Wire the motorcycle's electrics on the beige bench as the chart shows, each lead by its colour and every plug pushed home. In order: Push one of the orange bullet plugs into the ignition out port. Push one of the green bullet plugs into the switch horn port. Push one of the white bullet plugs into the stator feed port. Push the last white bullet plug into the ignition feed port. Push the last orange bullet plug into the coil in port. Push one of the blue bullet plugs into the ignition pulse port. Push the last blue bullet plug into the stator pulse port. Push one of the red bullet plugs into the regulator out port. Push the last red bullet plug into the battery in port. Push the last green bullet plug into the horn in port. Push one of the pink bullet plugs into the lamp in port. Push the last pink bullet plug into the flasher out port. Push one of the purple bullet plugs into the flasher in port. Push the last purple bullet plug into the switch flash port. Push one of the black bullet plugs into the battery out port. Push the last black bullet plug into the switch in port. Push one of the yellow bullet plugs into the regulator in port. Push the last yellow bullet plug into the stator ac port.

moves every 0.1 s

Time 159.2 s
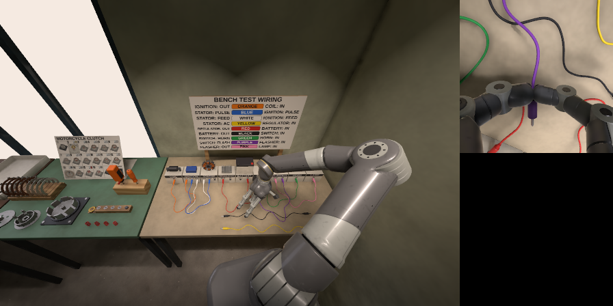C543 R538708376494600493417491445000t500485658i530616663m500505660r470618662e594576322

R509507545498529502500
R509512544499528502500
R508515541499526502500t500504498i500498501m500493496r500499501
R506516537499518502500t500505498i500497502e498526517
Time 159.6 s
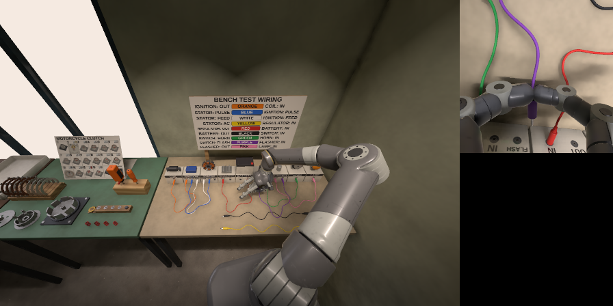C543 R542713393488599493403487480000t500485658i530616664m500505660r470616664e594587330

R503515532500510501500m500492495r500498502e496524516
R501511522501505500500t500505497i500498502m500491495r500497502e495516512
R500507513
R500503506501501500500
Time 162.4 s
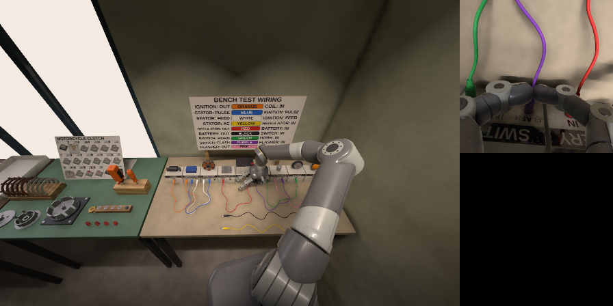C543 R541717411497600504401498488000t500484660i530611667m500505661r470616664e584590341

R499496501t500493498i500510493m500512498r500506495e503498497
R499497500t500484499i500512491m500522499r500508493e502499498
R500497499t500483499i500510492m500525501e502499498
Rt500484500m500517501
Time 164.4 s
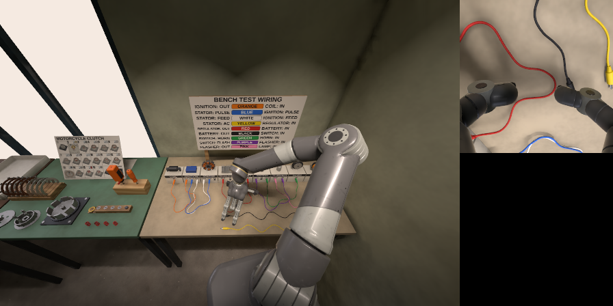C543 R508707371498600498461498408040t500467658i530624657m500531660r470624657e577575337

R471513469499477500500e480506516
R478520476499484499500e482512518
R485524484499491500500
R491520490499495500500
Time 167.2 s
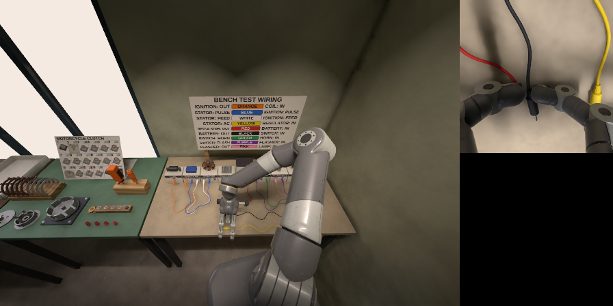C543 R497725360500600497487497401005t500476657i530624657m500504659r470624657e566586349

Rt500507501i500500499m500498500r500501500
Rt500506499i500499501m500493497r500499502
Rt500510496i500495504m500485491r500495504
Rt500516492i500493506m500477483r500493506
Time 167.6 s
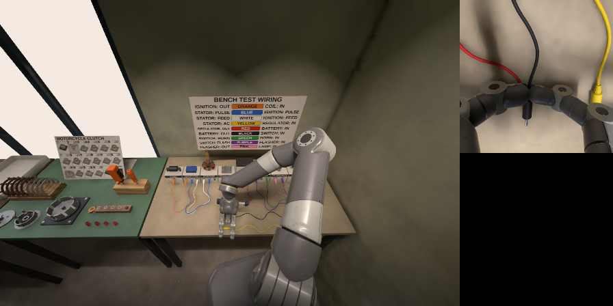C543 R497725360500600497487497401000t500480657i530620661m500501659r470620661e566586349

Ri500492506r500492506
Rt500516492i500492506m500478482r500492506
Ri500492505r500492506
Rt500516491i500492505r500492505
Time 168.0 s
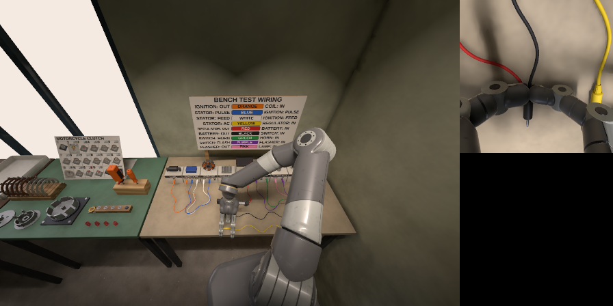C543 R497725360500600497487497401000t500481657i530612667m500501660r470613667e566586349

Ri500492505r500492505
Ri500492505r500492505
R501500499i500492505r500492505
R501498500i500492505r500492505
R500494501t500516491i500492504r500492505
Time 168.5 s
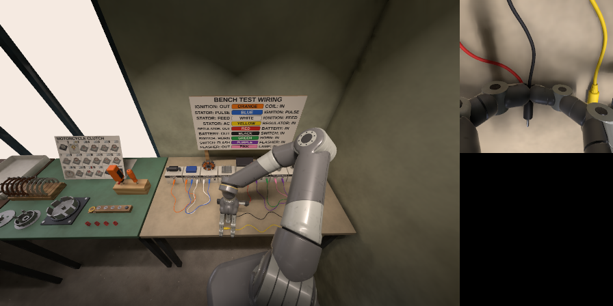C543 R497725359500600496487496401000t500481657i530603672m500501660r470608670e566586349

R500489501i500494503r500492505e504493495
R502483503501502500500e507490492
R504476509501507500500i500496501r500497501
R505477511500508500500
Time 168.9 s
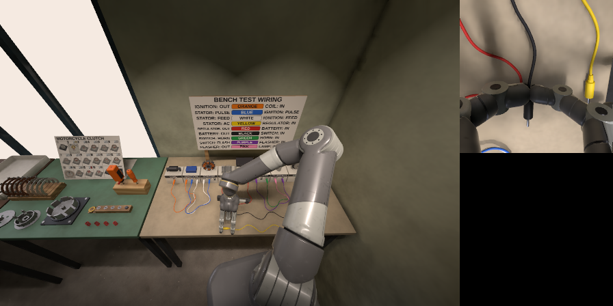C543 R498717361499600497482497402000t500481657i530597675m500501660r470600675e569581345

R502488506
R500498502500501500500r500497501
Rm500477481r500496502
hold
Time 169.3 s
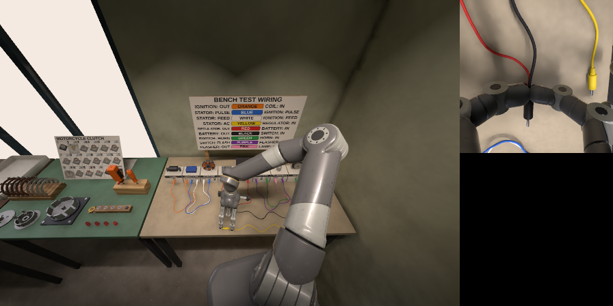C543 R499714363499600497479497402000t500481657i530594676m500501660r470597675e570579344

hold
hold
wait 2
R500500499i500511495r500515492
Ri500515492
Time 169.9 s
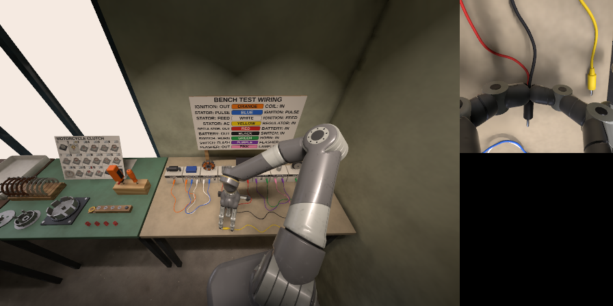C543 R499714363499600497479497402000t500481657i530599674m500501660r470602673e569579344

Ri500515491r500515491
Ri500515490r500514490
Ri500514490r500514489
Ri500510493r500514489
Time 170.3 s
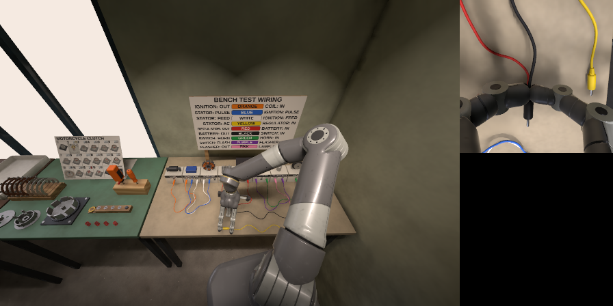C543 R499714363499600497479497402000t500481657i530618662m500501660r470619661e569579344

Ri500507495
Ri500505496
hold
hold
R501495504500502500500
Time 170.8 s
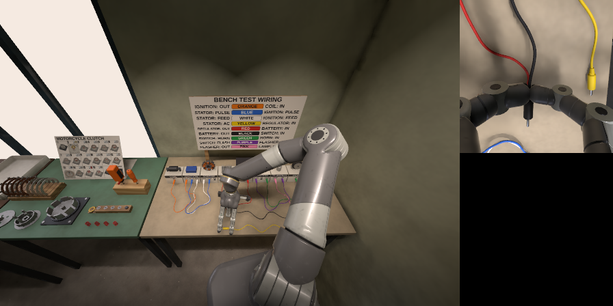C543 R499714363499600497479497402000t500481657i530624657m500501660r470626656e569579344

R504490510500506500500
R509488518500513500500
R513489525500521500500e511499493
R515492529500528500500e511502495
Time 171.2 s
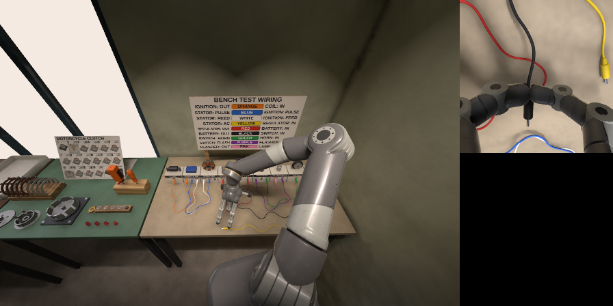C543 R502709370499600497459497409000t500481657i530624657m500501660r470626656e573577341

R515496529500532500500e508503497
R515501528500533499500e506505500
R515504528501534499500e504508502
R515508527501534500500
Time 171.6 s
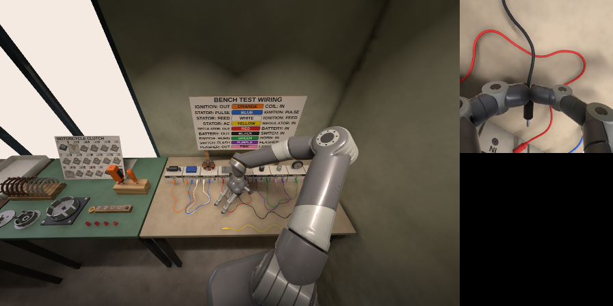C543 R508709382498600498424497435000t500481657i530624657m500501660r470626656e575580341

R514510526501533500500
R512512527501531499500
R510513527500527499500
R506513526500519500500e498517509
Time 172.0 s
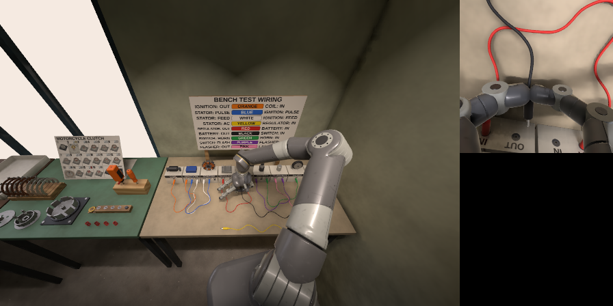C543 R515715395498600499401498485000t500481657i530624657m500501660r470626656e575585344

R503512523501512500500e497517509
R501509517501507500500
R499505510501504500500
hold
